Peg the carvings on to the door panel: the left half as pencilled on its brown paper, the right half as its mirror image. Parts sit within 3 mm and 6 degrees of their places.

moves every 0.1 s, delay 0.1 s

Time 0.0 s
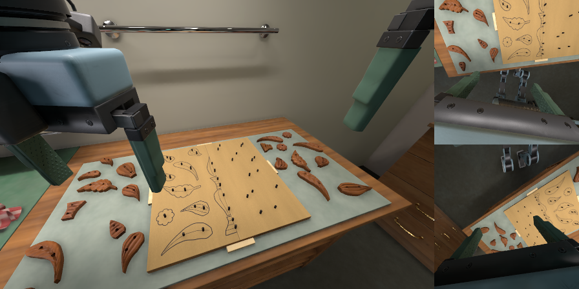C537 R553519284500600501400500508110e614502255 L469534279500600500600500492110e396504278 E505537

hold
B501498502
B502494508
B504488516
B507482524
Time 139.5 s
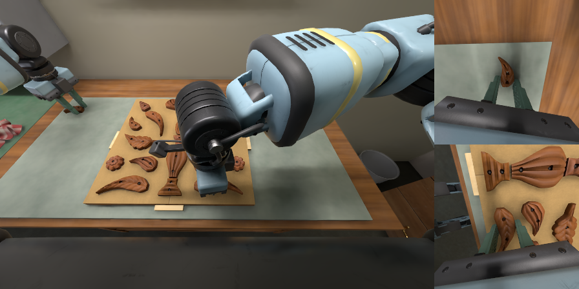C555 R496587282499600501484499599036e572520297 L371592354500600500526500597026e381538278 E500555

R501513500
R501508500
R501503500
hold
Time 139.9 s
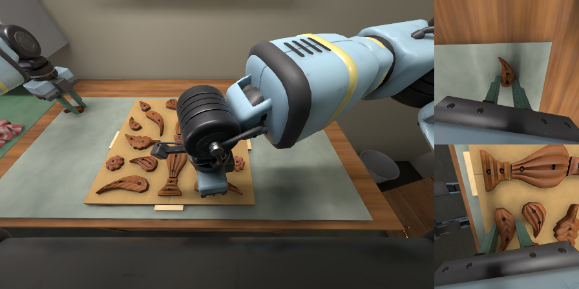C555 R496588282498600501484499599036e572520297 L371592354500600499526501597026e381538278 E500555

hold
R501502500500500499510
R501502500500500499508
hold
hold
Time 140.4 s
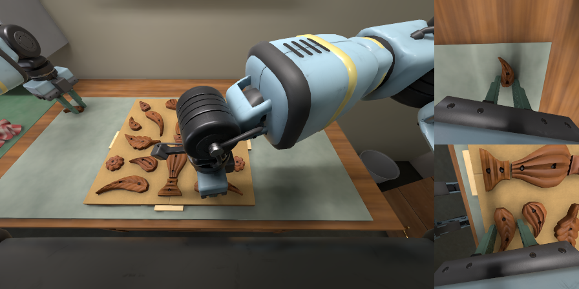C555 R496588282499600500484499599044e571520297 L371592354500600500526501597026e381538278 E500555

R500499500 L500498500
R500490500 L500489500
R500481501 L501479500500501500500
R503481505500501500500 L508477498500505500500
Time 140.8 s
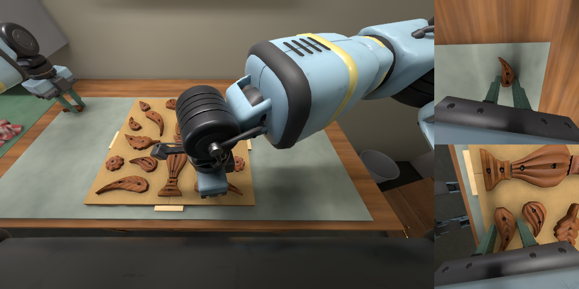C555 R496587282499600500484499599044e572519297 L371590354500600499526501597026e381537278 E500555

R507486510500503500500 L519479497500510500500
R513492518500505500500 L532486494500516500500e493492493
R517496524500506500500 L542491492500521500500
R521498529500507500500e523499495 L550496490500526500500
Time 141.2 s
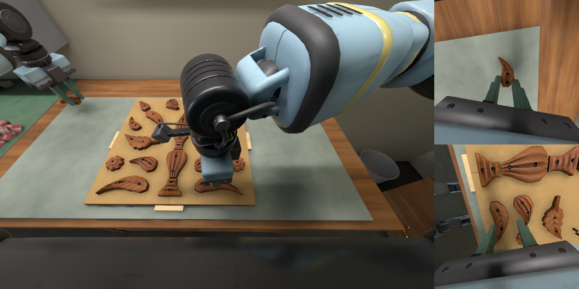C555 R500580287499600501488499599044e576517296 L379581353500600500540500592026e380533276 E500555

R523499532500508500500 L555499490500528500500
R523500533500509500500 L558500489499529500500
R523501532500509500500 L558500489499529499500e508498507
R523500532500508500500 L557501489499529499500
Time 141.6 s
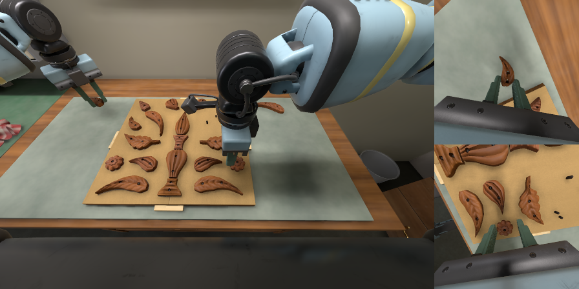C555 R509579300499600500500500600044e586517293 L403580348499600500574501567026e379533276 E500555

R523500532500508500500 L557501489500529500500
R523501533500509500500 L558501489500530500500
R523500533500509500500 L557499489500529499500e520497516
R523500532500508499500 L557500489499529500500
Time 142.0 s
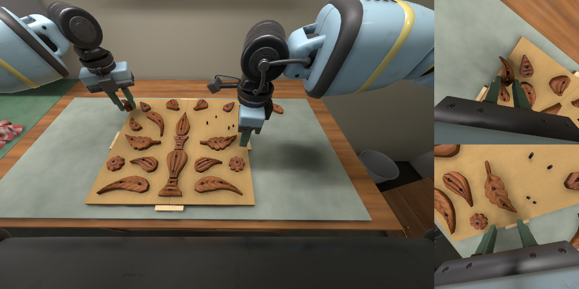C555 R520580315499600500513500599044e594520292 L429581344499600500596501528026e385534281 E500555

R523500532501508499500 L557500489500529500500
R523500533501508500500 L557501490500529499500
R523500533500509500500 L558500490500530499500e533499518
R523500532500509500500e501501500 L557500489500529500500e536495517
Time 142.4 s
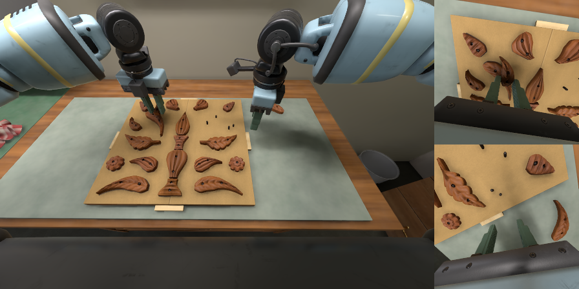C555 R530580330499600500526500597044e597522291 L455581339499600500598501483026e397534289 E500555

R523500532501508500500 L557500489500529500500
R523499533501508500500 L557500489500529500500
R523501533500509500500 L557501489500529500500
R522502531500508500500 L555501491500528500500
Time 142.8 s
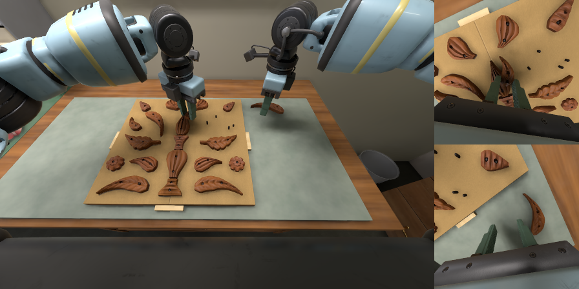C555 R540580344499600500538500592044e597523291 L480581335499600500581501441026e415533296 E500555

R520503529501507499500 L551501491500526499500e543499507
R517506524501506499500 L541502492500521499500e533497503
R512509518500505500500 L531504494500516500500
R508510511500503500500 L520505497500510500500
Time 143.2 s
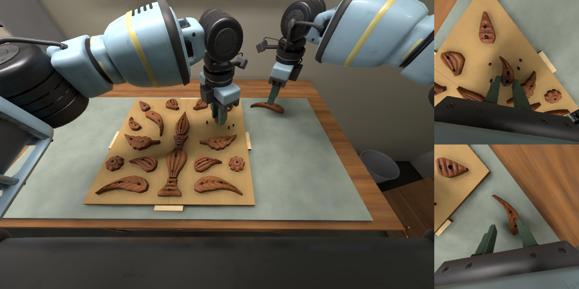C555 R549581357499600500549500587044e593525293 L502581331499600500552501415026e433532299 E500555

R504510506 L511505498500506500500
R501506503501501500500
R500503501 L500501500
hold
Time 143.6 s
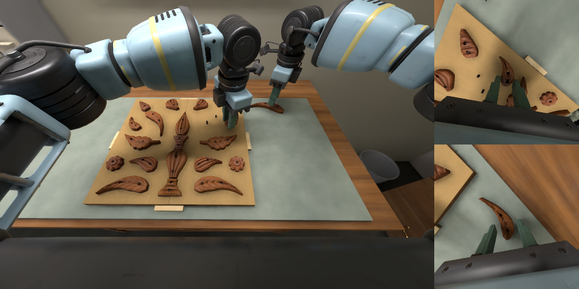C555 R551585360499600500551500586044e592528294 L508583329498600500542501409026e439533299 E500555

hold
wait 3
R499499500 L499500500
hold
hold
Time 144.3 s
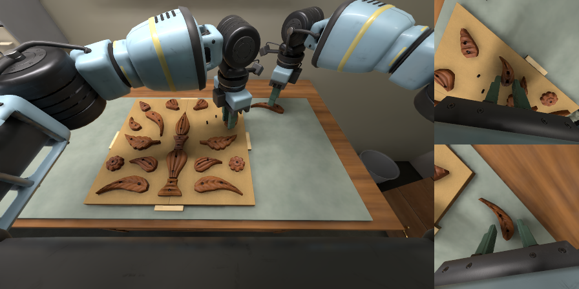C555 R551585360499600501552500586044e592528294 L508583330498600500543501410026e438533299 E500555

hold
R499505499 L500500500500498500500
R499509498 L499501499500497500500
R500512499 L499502499
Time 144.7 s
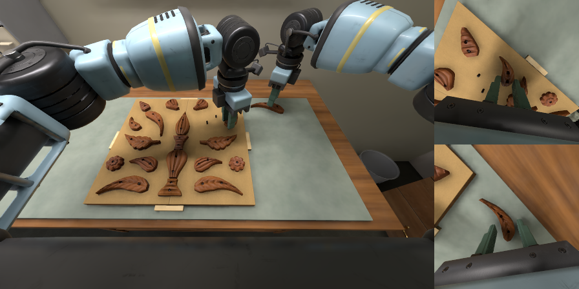C555 R551587360499600501552500586044e592528294 L508583330498600500544501410026e438533299 E500555

R500511500 L500504500
R500509500 L501506500
R500506500 L501508500
R500503500 L500511500
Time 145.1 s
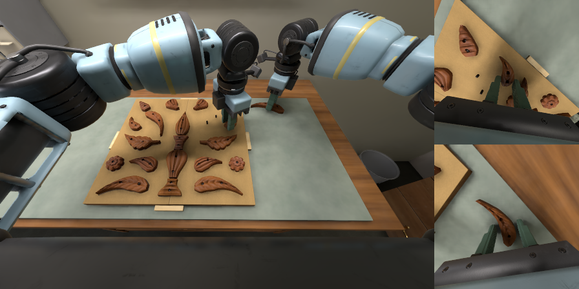C555 R551591360499600501552500586044e592531294 L508585329498600500545501411026e438534299 E500555

R500502500500500500460 L500518500
R500501501500500500460 L499523500
R500501501500500500460 L498524499
L498520500
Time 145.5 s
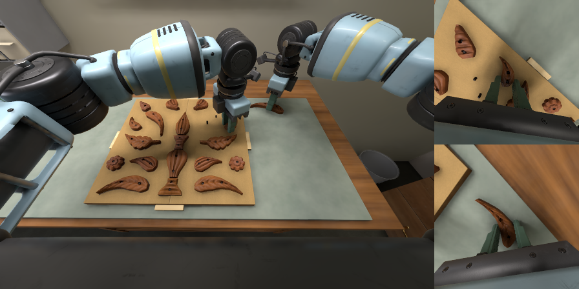C555 R551591360499600501552500586030e592531294 L508588330500600501545501411026e438537300 E500555

hold
L499511500
L499505500
L499503500499500501500
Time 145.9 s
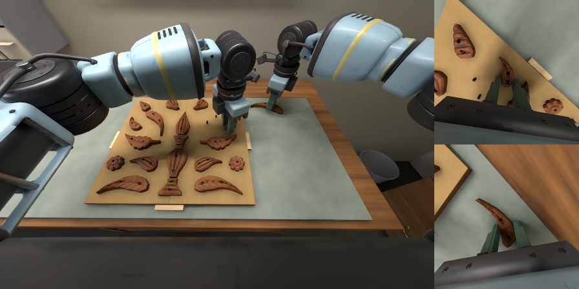C555 R551591360499600501552500586030e592531294 L508589330499600501545501411026e437537300 E500555

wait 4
R500501501
R500502501
hold
hold
L499503500499500500510
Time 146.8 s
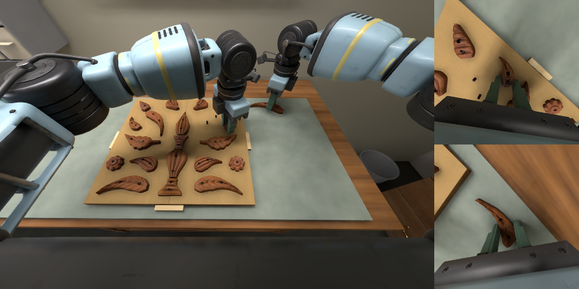C555 R551591360499600501552500586030e592531294 L508589330499600501545501411026e438537300 E500555

L499503500499500500508
hold
hold
R500495501 L500495500
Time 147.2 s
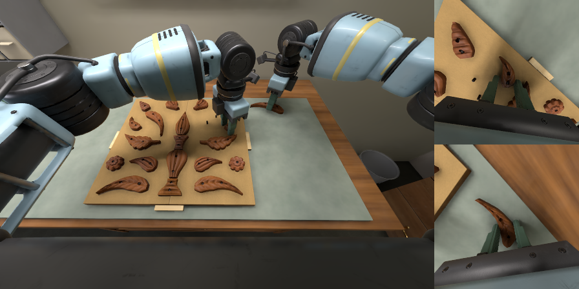C555 R551591360499600501552500586030e592531294 L508589329499600500545500411034e437538299 E500555

R500484501 L500485500
R496477499500498500500 L496479498e495484499
R491477496500495500500 L488480496e487487499
R483482494500490500500 L476482493500500501540e476490498
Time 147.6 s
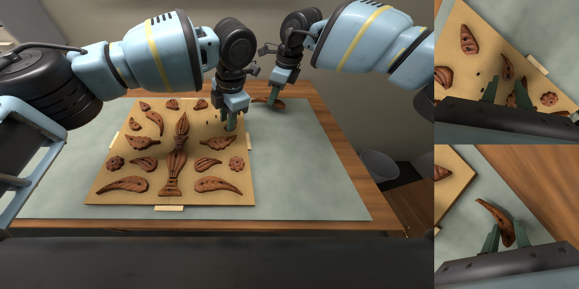C555 R550584359499600501550500587030e592528294 L506583329499600500545500411034e436534299 E500555

R475489492499485500500 L464484489500500501540
R469494489499481500500 L455484485500500500540
R464498486500478500500e487495504 L449484483500500500540
R463500486501477500500 L447484483500500500540
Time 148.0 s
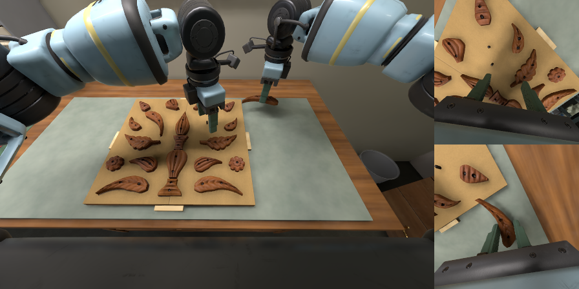C555 R538580355499600500527500596030e588526295 L490575323499600500545501411072e421531297 E500555

R462500486500477500500 L446485482500500500531
R462501486500477500500 L445486482
R462500486500477500500 L445485482e451495473
R463500486500477500500 L446485482e454494470
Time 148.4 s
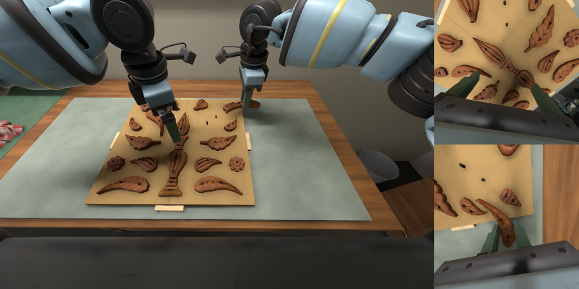C555 R521580349499600501491499600030e580525297 L466569315499600501545501411110e398529289 E500555

R463500486500476500500 L446485482e457498467
R464500487500477500500 L447485483e461498465
R465501487500479500500 L449486483
R469502489500481501500 L456487485
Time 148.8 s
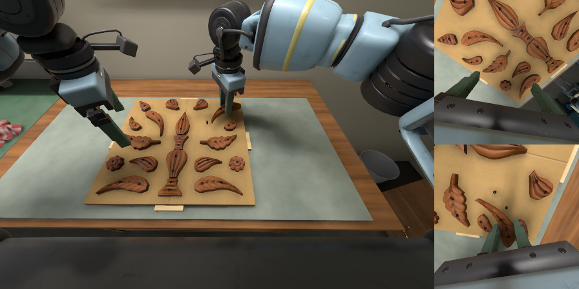C555 R505580343500600501456499590030e570525298 L442562307500600501545501411110e379527274 E500555

R475504491500485501500 L465490489
R483505494500490500500 L476493493
R491505496500494500500 L486495496
R497504498500497500500 L494497498
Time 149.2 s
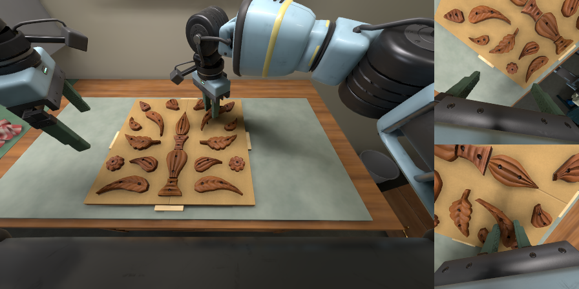C555 R495582339499600501439499579030e562526299 L428558303500600500545500411110e369528262 E500555

R499502500 L499500499
R500501500 L500501500
hold
hold
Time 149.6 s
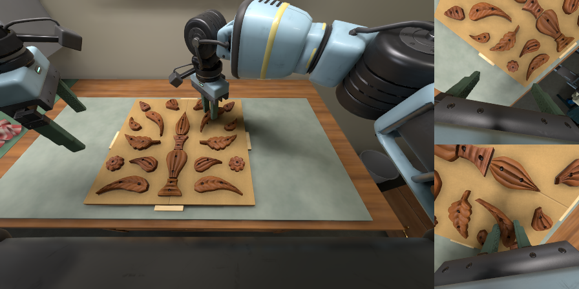C555 R495583339499600501438499578030e561527299 L427558302499600500545500411110e368528261 E500555

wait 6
R500501499
R500503499
R500505500
R500506500
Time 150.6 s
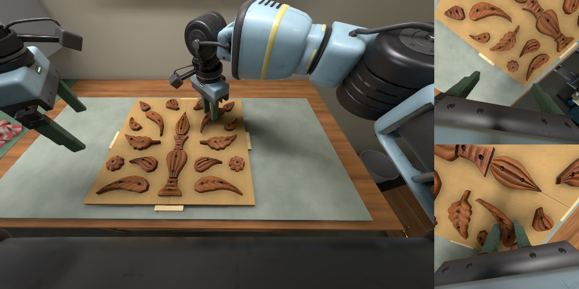C555 R495583339499600501438499578030e561527299 L427558302499600500545500411110e368528261 E500555

R500508500
R500512500
R500517500
R500522500
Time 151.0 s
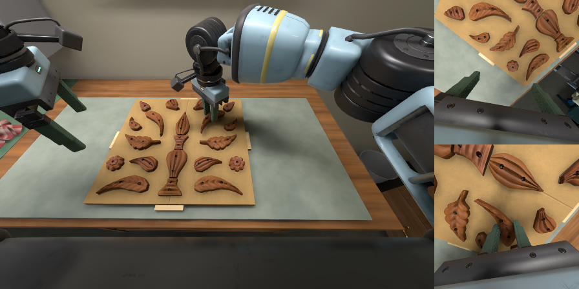C555 R495585339499600501438499578030e561529299 L427558302499600500545500411110e368528261 E500555

R500527500
R500525500
R501518500
R501510500
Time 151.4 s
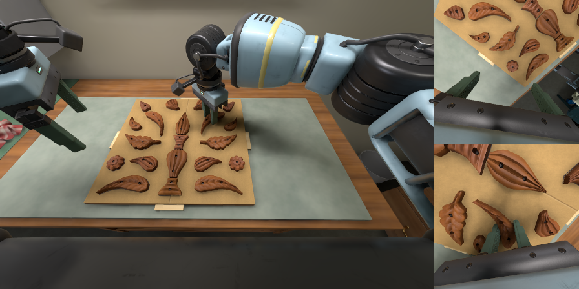C555 R494588339500600502438499578030e561530300 L427558302499600500545500411110e368528261 E500555

R501503500e501497500
R501502500
hold
hold
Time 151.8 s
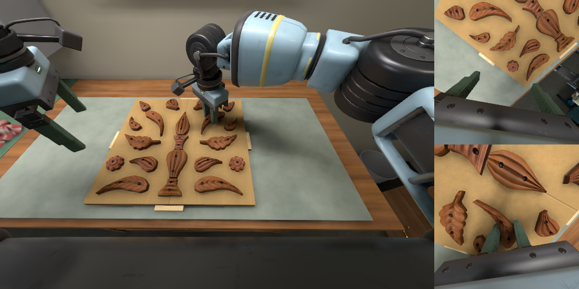C555 R495588339499600501438499578030e561529299 L427558302499600500545500411110e368528261 E500555

hold
R501502500499500500510
R501502500499500500508
hold
hold
